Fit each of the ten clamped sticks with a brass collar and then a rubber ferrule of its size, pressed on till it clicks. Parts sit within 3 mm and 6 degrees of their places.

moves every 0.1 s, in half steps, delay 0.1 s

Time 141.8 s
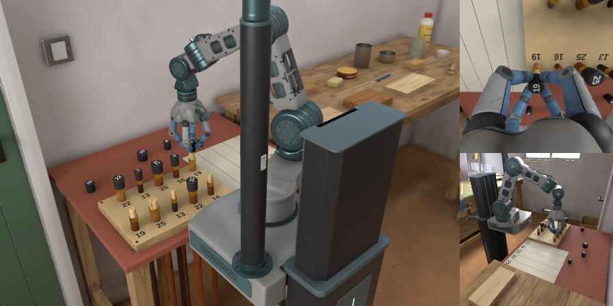C530 R463671557500600500401500510022t500478656i521500656m500519657r481500657e518570525

R502524500
R500530500
R500528500
R500520500
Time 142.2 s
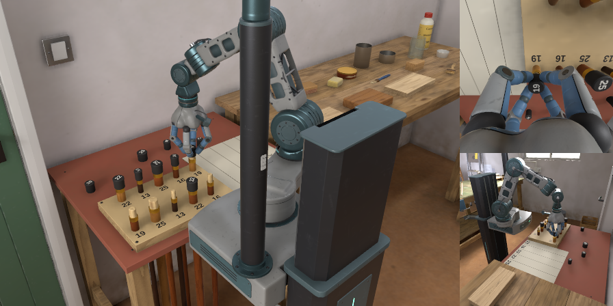C530 R464676557499600500401499510022t500478656i521500656m500519657r481500657e516571527

R500514500
R500510500t500514494i478500488m499477487r523500487
R500504500t500516493i475500486m499474485r526500485
R500496500t500518491i472500483m499471482r529500482
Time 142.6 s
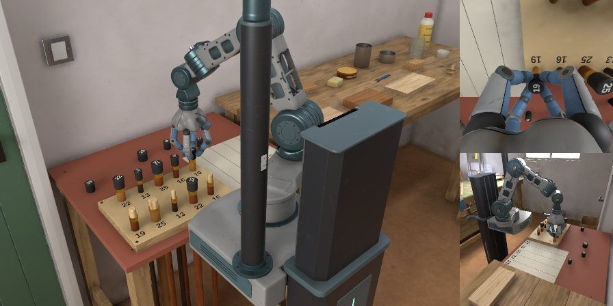C530 R464677557499600500401499510021t500478656i521500656m500519657r481500657e515571527

Rt500519490i471500482m499470481r530500481
Rm499470481
Rm499470481
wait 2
R500498500t500510496i484500493m500484492r516500492
R500500500t500500499i500500499m500499500r501500500
R500496500t500498500i502500500m500502500r498500500
R500490498t500496500i504500500m500504500r496500500
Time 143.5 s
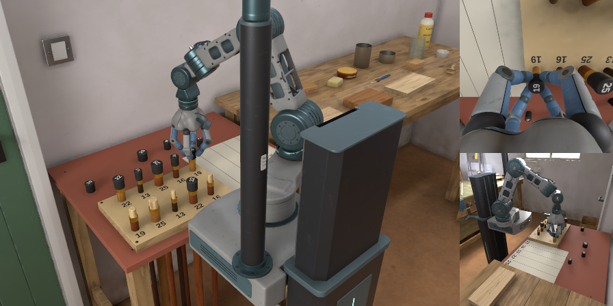C530 R464677557499600500401499510024t500477656i523500657m500520657r480500657e516571527

R500470498t500492500i508500500m500510499r490500499
R500450502t500491500i509500500m500512499r489500499e521496489
R486440523t500495501i506500501m500509500r491500500e510502500
R472444549i502500501m500503501r497500501
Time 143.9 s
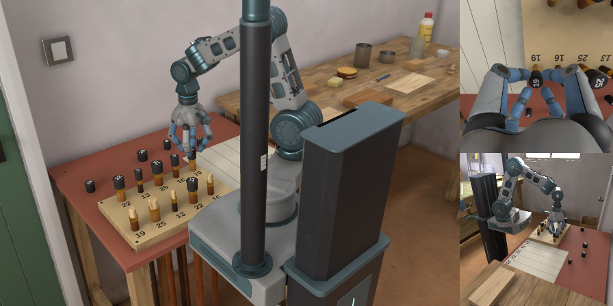C530 R463670557499600500401499510043t500468656i531500657m500530657r470500657e519570525

R459472570
R450504583500500498500
R447528586
R449538585
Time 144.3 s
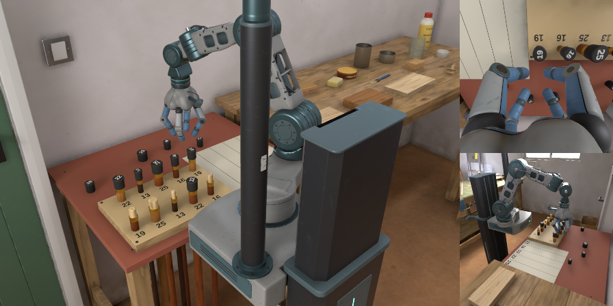C530 R455666572500600500401500511044t500468657i532500658m500532658r468500658e508575535

R452546583
R452550581
R452554579
R455556576e446564555
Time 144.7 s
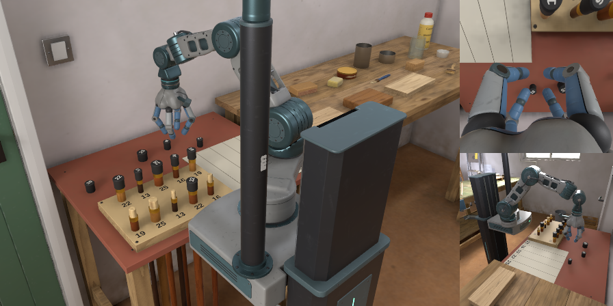C530 R446674587500600499401500511044t500468657i532500658m500532658r468500658e498582544

R460554566
R469548554
R477538538502500500500
R486526523
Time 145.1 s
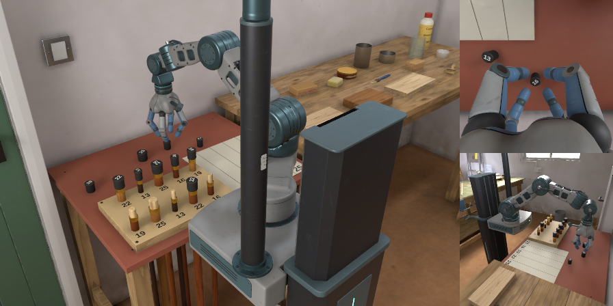C530 R438684600500600499401500511044t500468657i532500658m500532658r468500658e488594555

R493514511
R497508503
hold
hold
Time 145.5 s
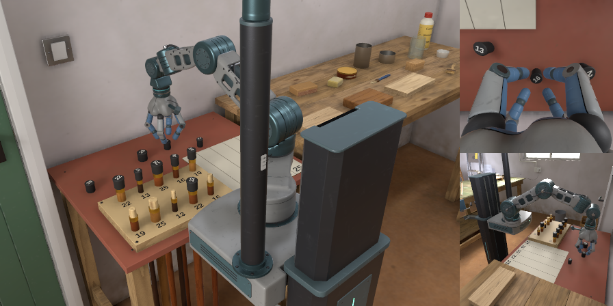C530 R436688604500600500401500511044t500468657i532500658m500532658r468500658e485598557

R500500500
hold
hold
R500520500t500505500i494500500m500494500r506500500
R502536499
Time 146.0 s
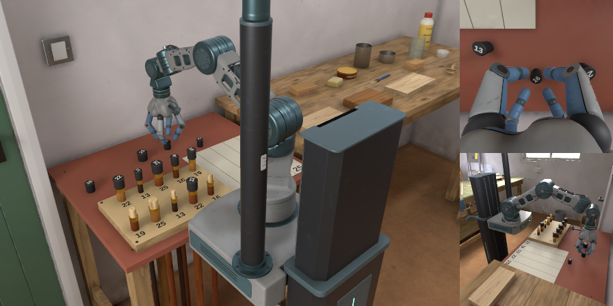C530 R436689604500600500401500511042t500469657i531500658m500531658r469500658e485598557

R500540498t500505500i494500500m500494500r506500500
R500528498t500505500i494500500m500494500r506500500
R500516498t500505500i494500500m500494500r506500500
Rt500505500i494500500m500494500r506500500
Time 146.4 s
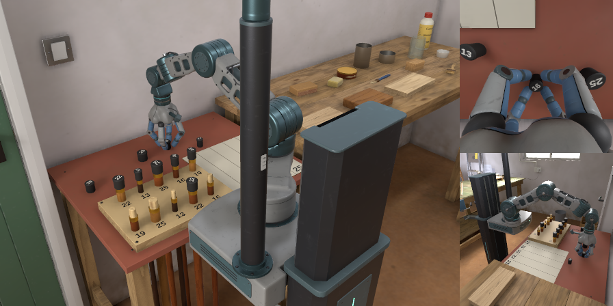C530 R436696603500600500401500511028t500476657i523500658m500523658r477500658e484600558

Rt500505500i494500500m500494500r506500500
R500496500t500505500i499500500m500499500r501500500
R500478500t500504498i493500496m500492496r508500496
R503456495t500511494i480500489m500480489r520500489
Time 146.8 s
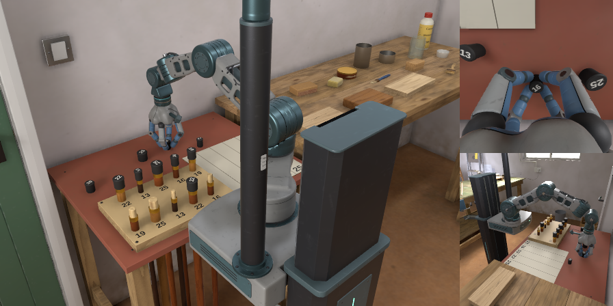C530 R436695603500600500401500511023t500480658i521500659m500521659r479500659e484600558

R514434477t500518489i469500481m500469481r531500481
R525422455t500520488i468500479m500467479r532500479
R536426435
R543438422i469500480
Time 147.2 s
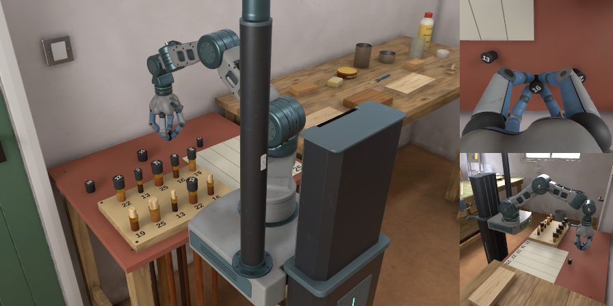C530 R440681597500600501401500511018t500481656i519500657m500519657r481500657e489592553

R547450415t500518490r531500480e561448442
R550458411e566452440
R550466409e563458441
R551470407
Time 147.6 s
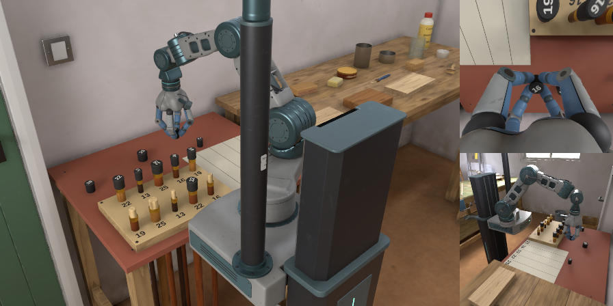C530 R449672579500600501401499511018t500481656i519500657m500519657r481500657e501580541

R551476405
R554480404
R552484403
R552486403
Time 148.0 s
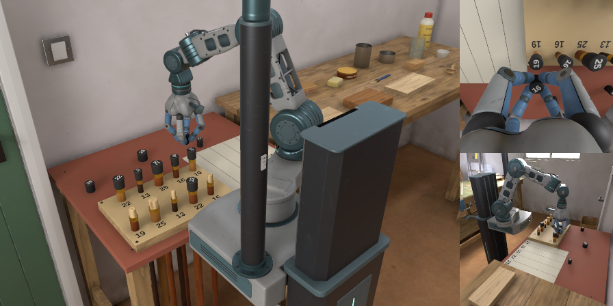C530 R460667560500600501401499511018t500481656i519500657m500519657r481500657e515572528

R552490403
R554494404
R554500404
R551504405
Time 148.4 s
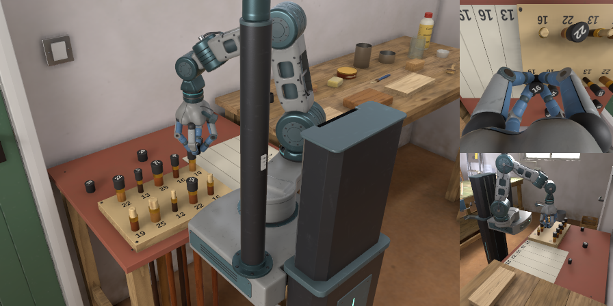C530 R472665538500600501401499511018t500481656i519500657m500519657r481500657e532566515

R544510420
R536514436
R522516458
R512516476e503502488
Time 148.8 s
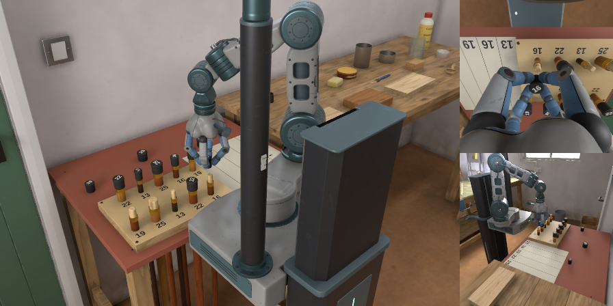C530 R479667525500600501401500511018t500481656i519500657m500519657r481500657e539565511

R504512491
hold
R500502500
hold
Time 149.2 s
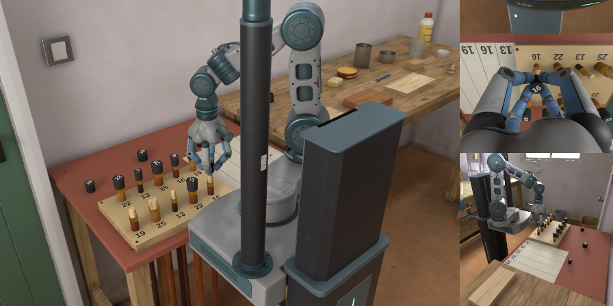C530 R480669523500600500401500511018t500481656i519500657m500519657r481500657e540565510

hold
hold
hold
R500506500500500502500
R500512500
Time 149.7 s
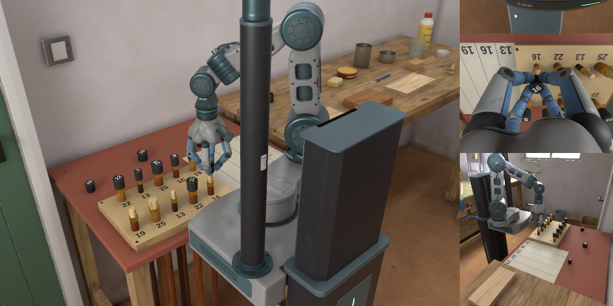C530 R480669523500600500401500511018t500481656i519500657m500519657r481500657e539565510

R502516500501500502500
R500516500
R500522500
R500528500
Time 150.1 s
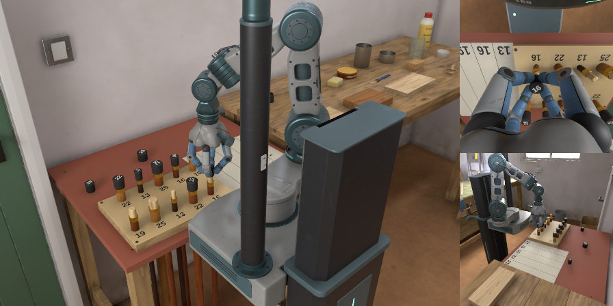C530 R480673523499600501401499511018t500481656i519500657m500519657r481500657e539565510

R500528500
R500522500
R500516500i469501480m500468478r531501480
R500510500i469501480m500468479r531501480
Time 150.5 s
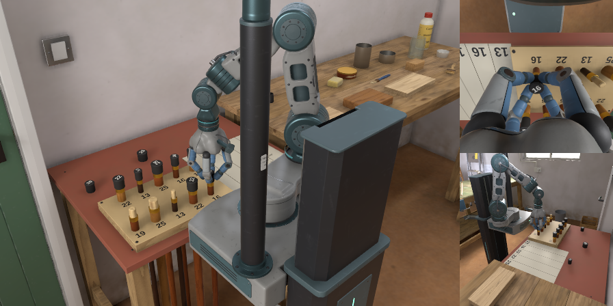C530 R480678523498600501401498511018t500481656i519500657m500519657r481500657e535566511

R500504500i469501480r531501480
R500498500i469501480r531501480
R500496500i469501480r531501480
Ri469501480r531501480
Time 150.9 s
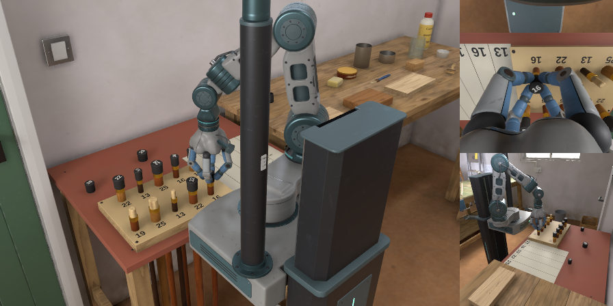C530 R480677523499600501401498511018t500481656i519500657m500519657r481500657e535566511

Ri469501480r531501480
Ri469501480r531501480
Ri469501480r531501480
Rt500509496i483501492m500483491r517501492
R500500500t500501500i501500500m500501500r501500500
R500498500t500498500i502500500m500502500r498500500
R500494502t500496500i504500500m500504500r496500500
R498480501t500491499i509500499m500509499r491500499
R500456500t500490500i510500499m500509499r491500499
R498438516t500494501i507500500m500506500r494500500
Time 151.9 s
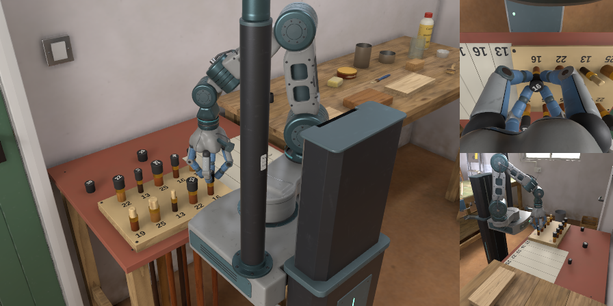C530 R480676523499600501401498511029t500476656i524500657m500524657r476500657e536565511

R491432545i502500500
R486446577
R482472601499500498500
R482498611
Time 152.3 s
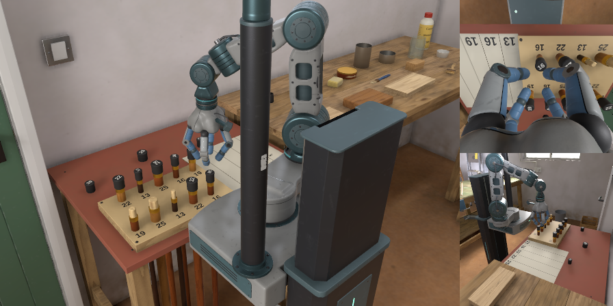C530 R479663531498600501401498511041t500470657i530500657m500530657r470500657e541565511

R480514612
R480524610
R482530611
R482536611
